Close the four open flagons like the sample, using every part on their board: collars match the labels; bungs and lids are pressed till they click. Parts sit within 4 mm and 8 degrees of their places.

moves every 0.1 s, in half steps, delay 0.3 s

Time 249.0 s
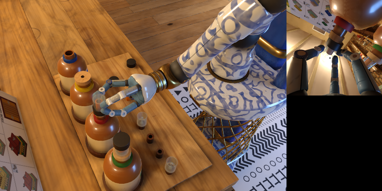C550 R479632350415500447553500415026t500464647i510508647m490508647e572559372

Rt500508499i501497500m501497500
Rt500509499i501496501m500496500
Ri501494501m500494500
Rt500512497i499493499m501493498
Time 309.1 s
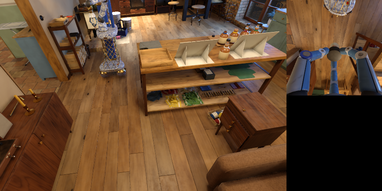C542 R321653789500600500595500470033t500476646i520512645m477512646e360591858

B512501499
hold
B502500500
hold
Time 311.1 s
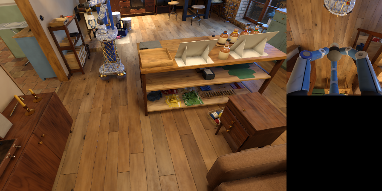C542 R323653767500600500595500470033t500476646i520512645m477512646e362591838

B511501500
B510500500
B510500499
B509501499
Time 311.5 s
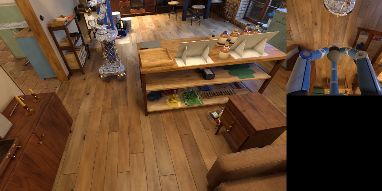C542 R323653763500600500595500470033t500476646i520512645m477512646e363591833

B509501500
B508500500
B507500500
B506501500
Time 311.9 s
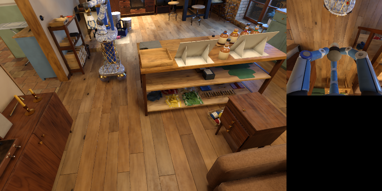C542 R324653758500600500595500469033t500476646i520512645m477512646e363591829

B506501500
B505500500
B503500500
B502500500
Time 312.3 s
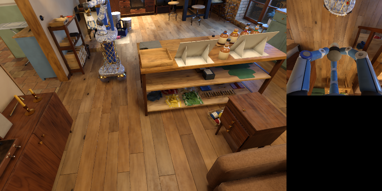C542 R324653756500600500595500469033t500476646i520512645m477512646e364591826

hold
hold
hold
B501500500
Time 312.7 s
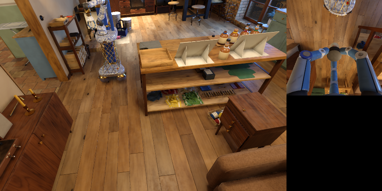C542 R324653754500600500595500469033t500476646i520512645m477512646e364591825

hold
B502500500
hold
B502500500
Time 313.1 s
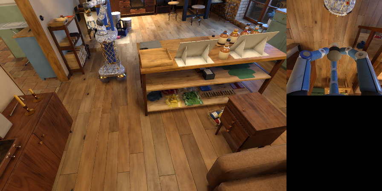C542 R324653754500600500595500469033t500476646i520512645m477512646e364591825

B503501500
B503501500
B503500500
B503500500
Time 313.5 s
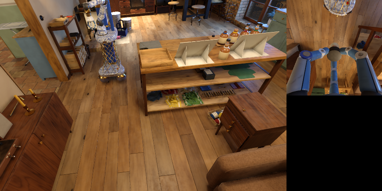C542 R324653753500600500595500469033t500476646i520512645m477512646e364591824

B504500500
B504500500
B505500500
B505501500
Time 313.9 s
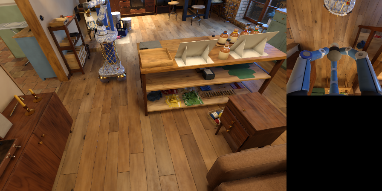C542 R324653752500600500595500469033t500476646i520512645m477512646e364591823

B505501500
B505500499
B505500499
B505500500
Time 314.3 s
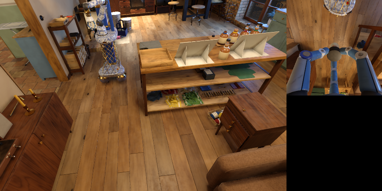C542 R325653749500600500595500469033t500476646i520512645m477512646e364591821

B505500500
B505500500
B506501500
B506501500
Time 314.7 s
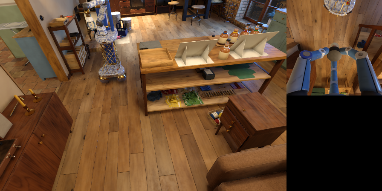C542 R325653748500600500595500469033t500476646i520512645m477512646e364591819

B506501500
B505500500
B505500500
B505500500
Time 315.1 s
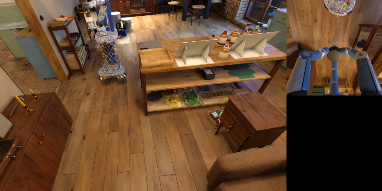C542 R325653745500600500595500469033t500476646i520512645m477512646e365591816

B506501500
B506500500
B505500500
B505500500
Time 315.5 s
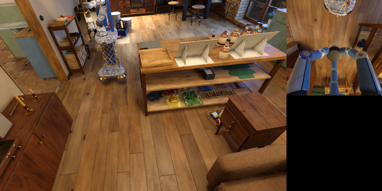C542 R325653743500600500595500469033t500476646i520512645m477512646e365591814

B505501500
B505501500
B504500500
B504500500
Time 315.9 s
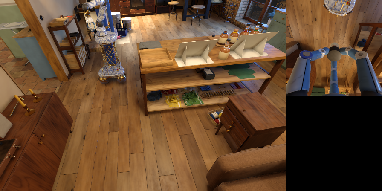C542 R325653741500600500595500469033t500476646i520512645m477512646e365591812

B504500500
B504500500
B503500500
B503501499
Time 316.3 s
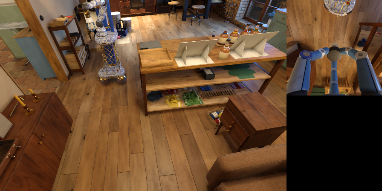C542 R325653739500600500595500469033t500476646i520512645m477512646e365591810

B503501499
hold
B502500500
hold
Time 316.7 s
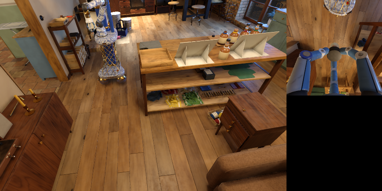C542 R326653738500600500595500469033t500476646i520512645m477512646e365591809

hold
B501500500
hold
B502500500
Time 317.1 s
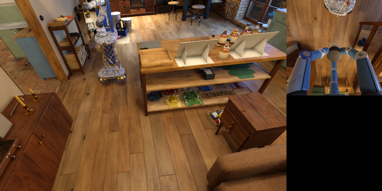C542 R326653737500600500595500469033t500476646i520512645m477512646e365591808

B506500500
B514501500
B522501500
B529502500
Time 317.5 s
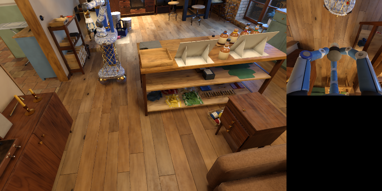C542 R326653736500600500595500469033t500476646i520512645m477512646e366591807

B535502499
B539503499
B542503499
B544503499
